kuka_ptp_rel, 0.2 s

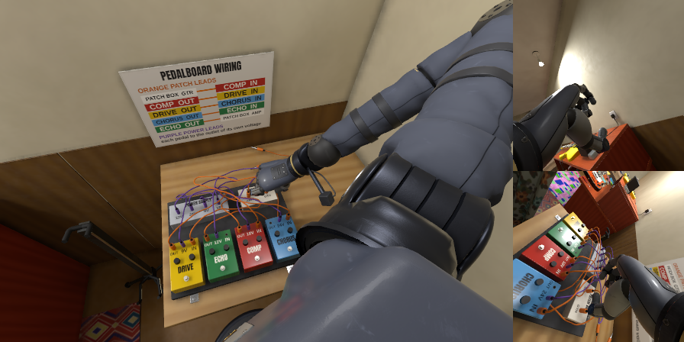R joints 0 106 -51 134 -9 -7 55, 323 -333 197, 23 -12 -96, 55 83 3, 17, tips 17 23 106, 17 67 107, 6 44 74, -10 40 66, -21 39 59. L joints -1 65 -13 139 153 49 -97, 521 285 438, 86 0 -50, -50 0 -86, 33, tips 15 -13 110, 15 -80 110, 7 -43 74, -10 -40 66, -21 -39 60. Torso joints 865. Base. Head -46 52. Camera 102 -54 749, 43 -44 -79, -72 -69 0

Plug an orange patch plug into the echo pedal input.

R: PTP_REL {A1 -1.24, A2 0.04, A3 2.44, A4 -2.25, A5 5.00, A6 -1.06, A7 3.06}
R: GRIP(14.0)
R: SET_thumb({thumb_x 0.3, thumb_y 1.1, thumb_z -0.4})
R: SET_index({index_x 0.1, index_y -1.5, index_z -0.5})
L: PTP_REL {A1 -0.02, A2 0.01, A3 0.01, A4 0.10, A5 -0.01, A6 0.08, A7 -0.03}
L: GRIP(34.0)
